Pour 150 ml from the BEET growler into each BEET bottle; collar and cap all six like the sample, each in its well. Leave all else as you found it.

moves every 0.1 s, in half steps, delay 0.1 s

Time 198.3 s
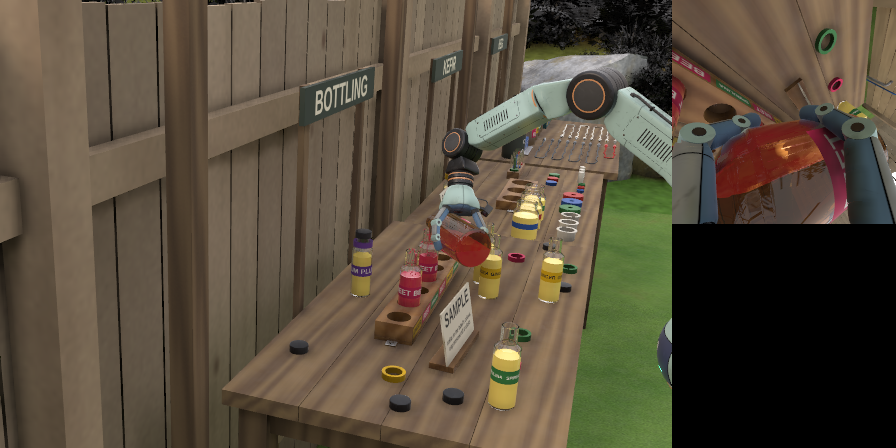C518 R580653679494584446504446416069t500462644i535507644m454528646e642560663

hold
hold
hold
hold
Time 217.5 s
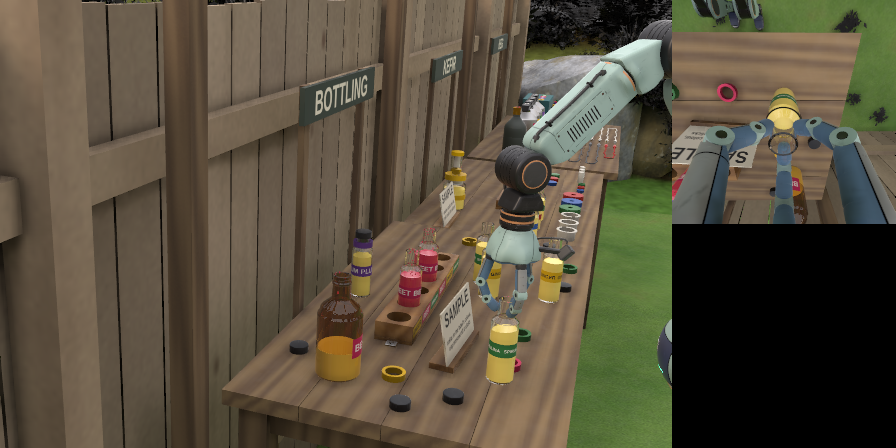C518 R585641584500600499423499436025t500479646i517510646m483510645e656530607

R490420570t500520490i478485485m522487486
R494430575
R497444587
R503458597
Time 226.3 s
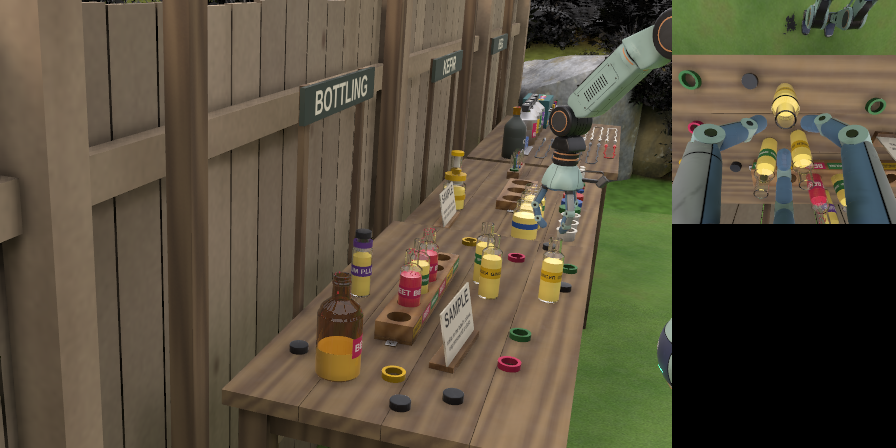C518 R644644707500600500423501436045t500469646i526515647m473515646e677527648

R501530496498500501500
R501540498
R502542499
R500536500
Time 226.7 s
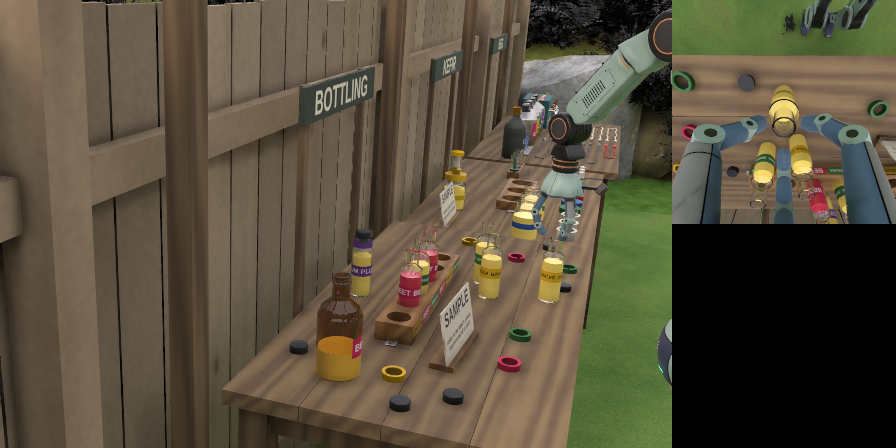C518 R644651706500600499423500436045t500469646i526515647m473515646e675529652

R499530498
R499518498
hold
hold
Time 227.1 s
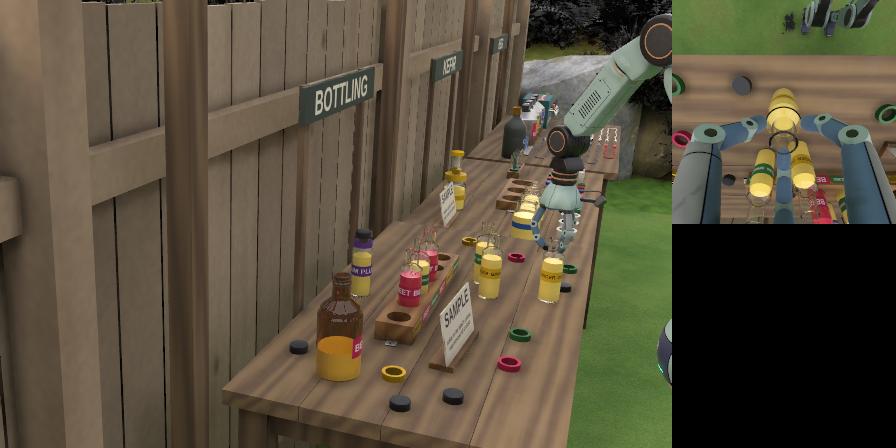C518 R644656706500600500423500436045t500469646i526515647m473515646e673531654

Rt500505501i495497500m505497500
Rt500511501i489494500m510494500
Rt500511500i489494500m510494500
Rt500503499i496498499m503498499
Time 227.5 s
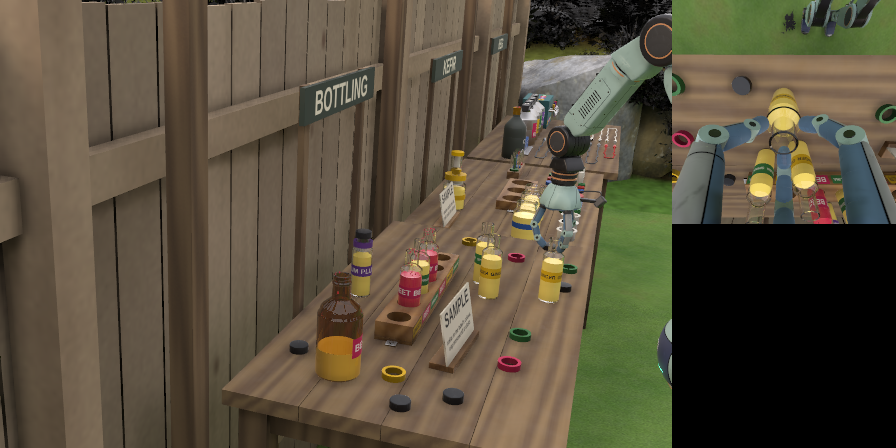C518 R644656706500600500423500436031t500476647i520512647m479512647e673530654

Rt500509496i489493494m510494495
Rt500516492i481488488m518490489
Rt500519491i477486486m523487487
Rt500519491i478486486
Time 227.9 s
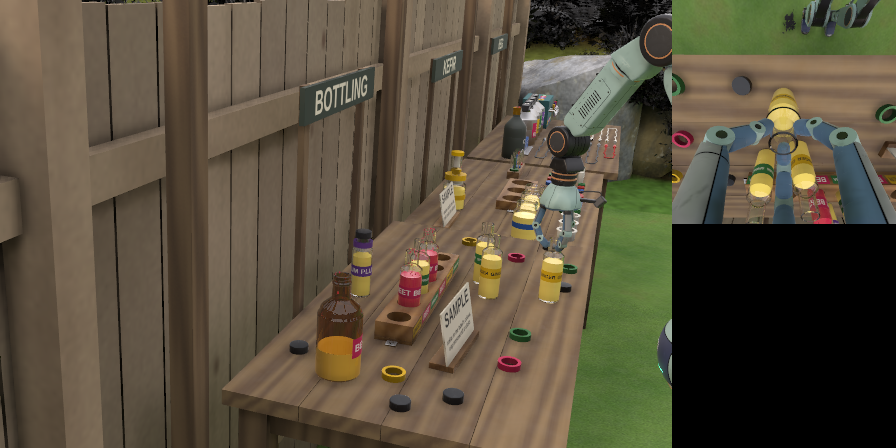C518 R644656706500600500423500436024t500479646i517510646m483510645e673531654

Ri478486486m522487487
hold
hold
R500478500
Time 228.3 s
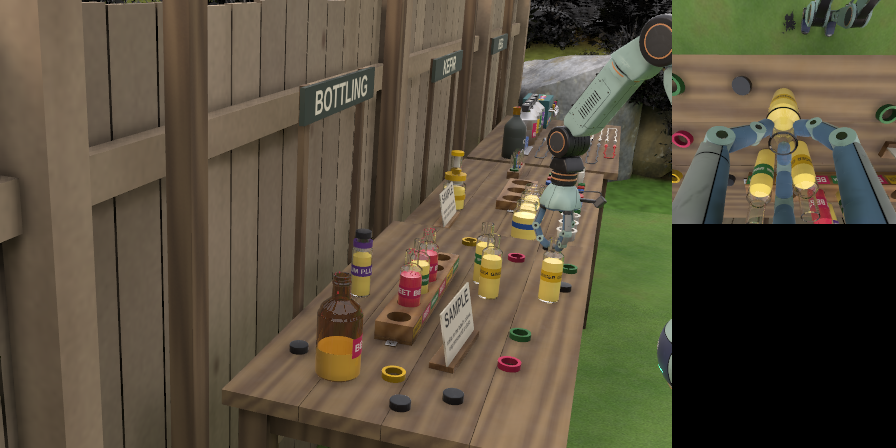C518 R644656706500600500423500436024t500479646i517510646m483510645e673531654

R500456500
R500450500
R502458499t500520489i476484484m523486485
R500472500
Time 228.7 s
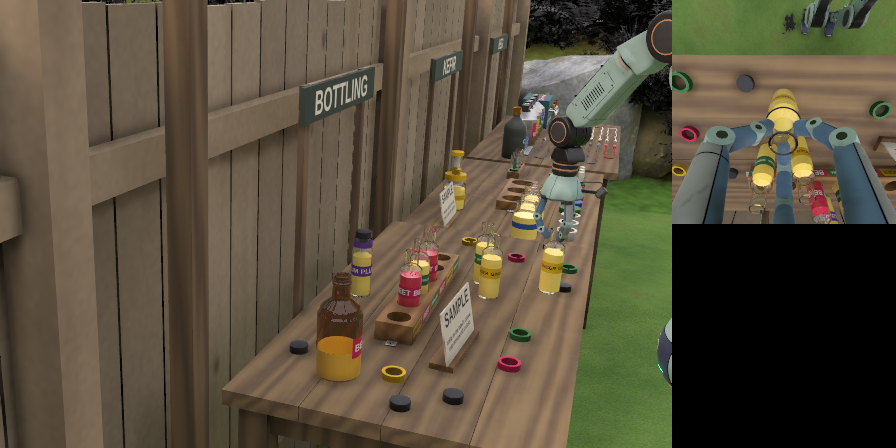C518 R644648706500600500423500436024t500479646i517510646m483510645e676527650

hold
Rt500520490
hold
hold
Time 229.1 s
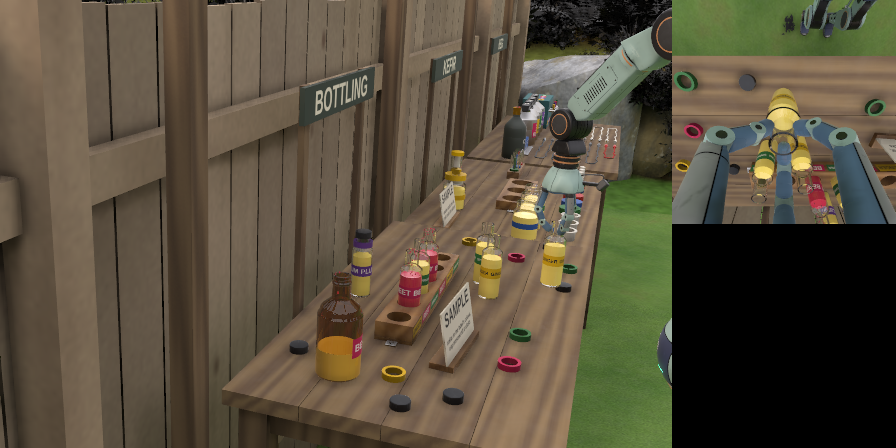C518 R644646706500600500423500436024t500479646i517510646m483510645e677527649

hold
hold
R500500500
hold
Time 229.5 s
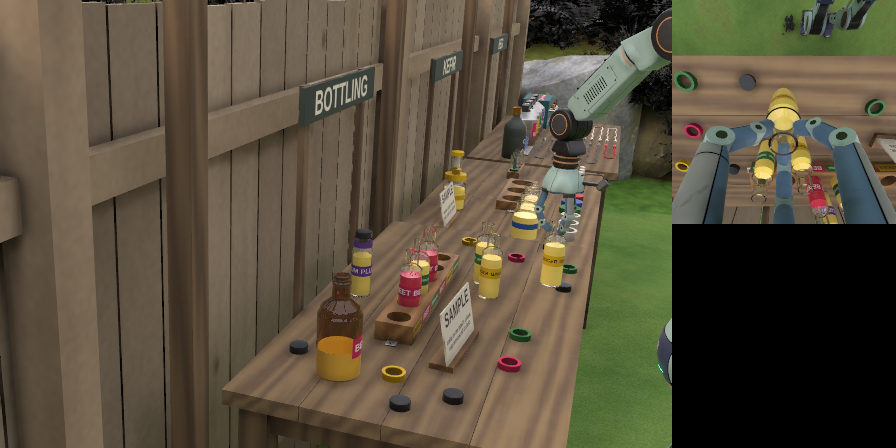C518 R644646706500600500423500436024t500479646i517510646m483510645e677527649

hold
hold
B501499500
B502495500
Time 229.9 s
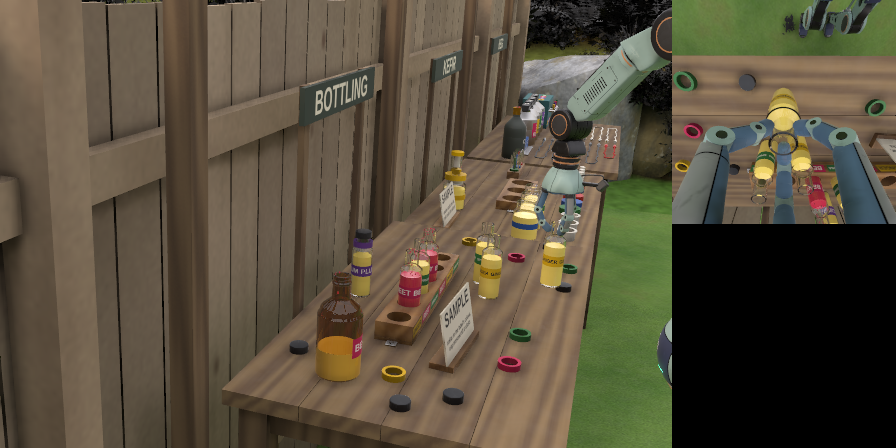C518 R644646706500600500423500436024t500479646i517510646m483510645e677527649

B504490500
B507485500
Ri477483484m523485485 B509480499
B511475499
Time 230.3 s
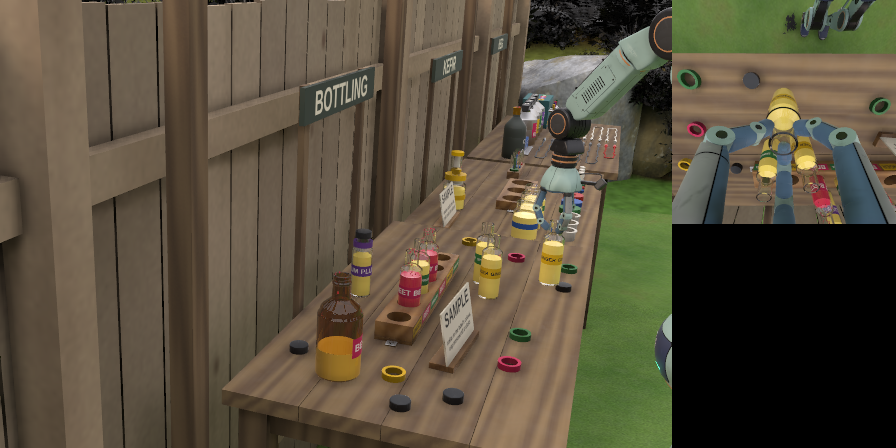C518 R644646713500600500423500436024t500479646i517510646m483510645e676527656

B513472499
B514469499
B515466499
B516464499
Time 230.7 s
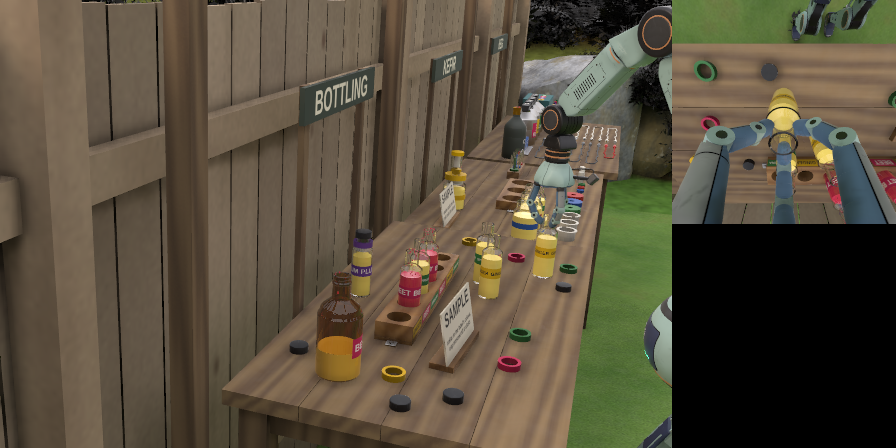C518 R643646725500600500423500436024t500479646i517510646m483510645e675527671

B516464499
B516464499
R500498500 B516465500
B515466500
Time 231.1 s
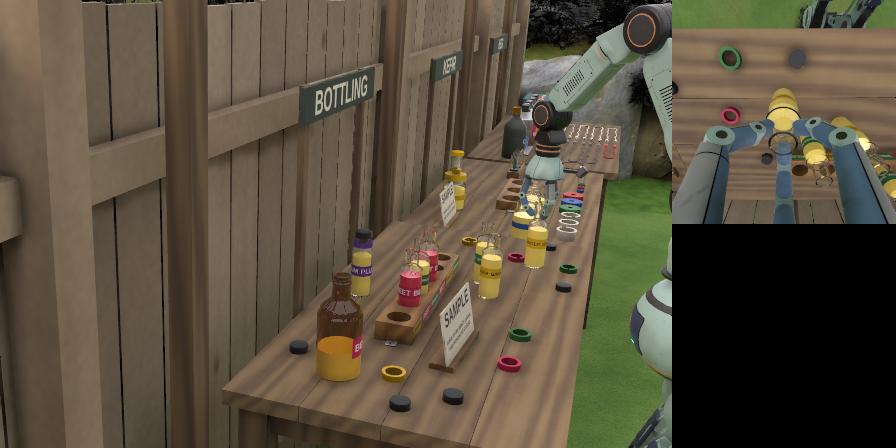C518 R642646745500600500423500436024t500479646i517510646m483510645e674527688

B514468499
B513471499
B512474499
B510478499
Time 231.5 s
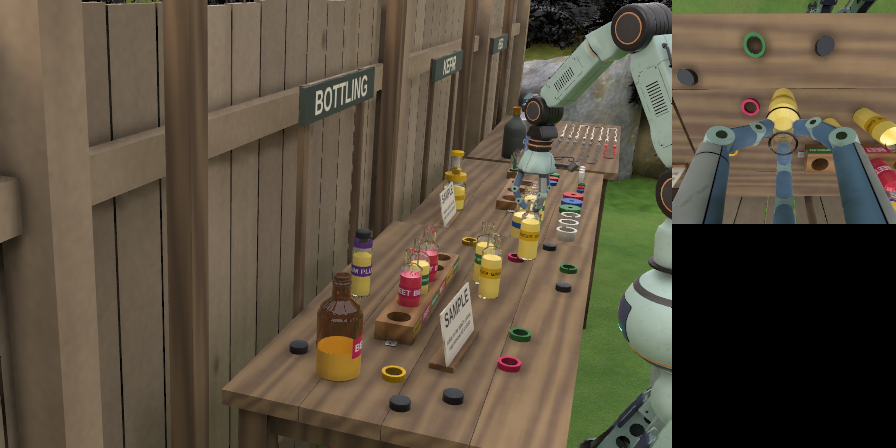C518 R641646758500600500423500436024t500479646i517510646m483510645e673527702

B508483500
B505488500
B503494500
hold
